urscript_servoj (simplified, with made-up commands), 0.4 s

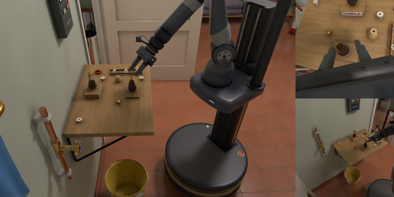R joints 41 22 120 96 21 60, 436 -217 115, 69 -12 -71, -16 -99 1, 50. Torso joints 532. Base. Camera 950 648 783, -43 -63 -65, -82 57 -1
servoj([0.7109, 0.3808, 2.0941, 1.6688, 0.3737, 1.0537])
rq_move(140)
set_torso([0.532])
set_base([0.000, 0.000, 0.0000])

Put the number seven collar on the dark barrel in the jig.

servoj([0.9553, 0.4757, 2.2297, 2.0783, 0.6246, 0.4862])
set_base([0.000, 0.000, 0.0001])
